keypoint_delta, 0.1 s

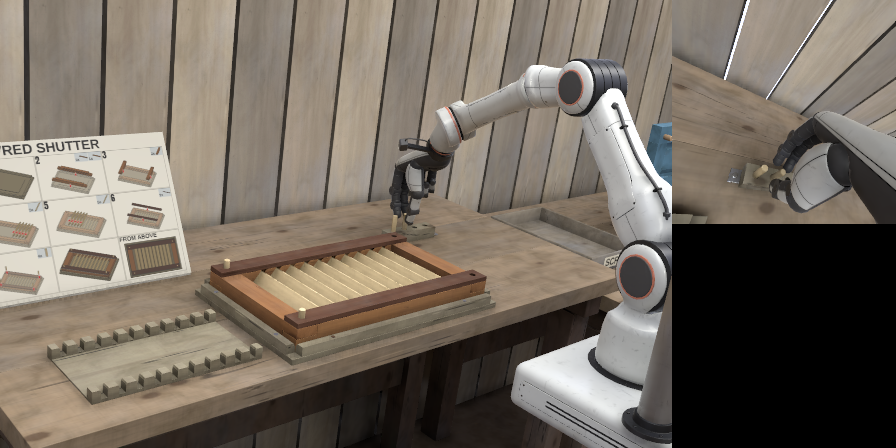R 244 656 2009, 0 100 -1, -34 1 94, 21, tips 22 45 177, 34 87 178, 9 87 178, -14 57 93, -31 56 85. Base. Camera 725, 4 33 94, 99 -11 0

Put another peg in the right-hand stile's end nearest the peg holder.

R500500500497500510503500491t500505500i500495500m500494500r500500500l501500500 B500500500
